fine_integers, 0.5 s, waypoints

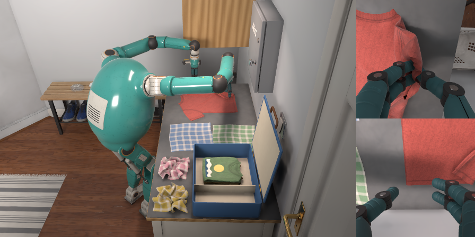R 510 -375 138, 6 -5 -100, 69 72 0, 50, tips 0 -34 145, 12 33 147, -12 33 147. L 528 -61 118, 0 1 -100, 74 67 1, 0, tips 0 6 146, 12 -6 148, -12 -5 147. Base. Camera -849 -1404 1187, 54 60 -59, 72 -69 -4
50953,-37464,13759,11513,28484,-354,5016,0,-3440,14534,1151,3261,14657,-1152,3311,14660,52847,-6055,11763,-12682,-28690,-126,0,0,560,14644,1151,-614,14765,-1152,-463,14713,0,0,0

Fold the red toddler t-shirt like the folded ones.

50960,-37445,13762,11514,28485,-356,5037,0,-3484,14533,1152,3294,14616,-1151,3334,14694,54366,-4484,12423,-12678,-28693,-137,0,0,-1888,13192,1152,1335,13709,-1151,1358,13755,-2,4,-1
